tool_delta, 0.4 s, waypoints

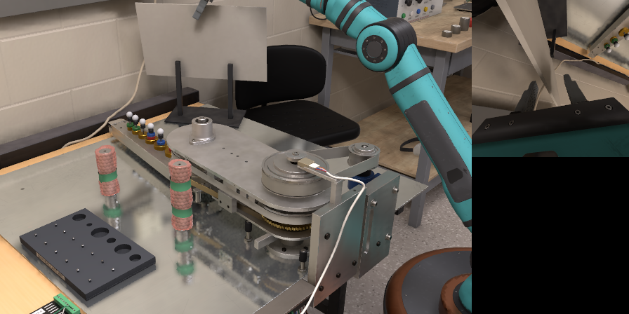R -115 356 1741, -45 85 28, -19 21 -96, 52. Base. Camera 730, 0 45 90, 100 0 0

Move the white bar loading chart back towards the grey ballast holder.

R500500499499500500448 B500500500
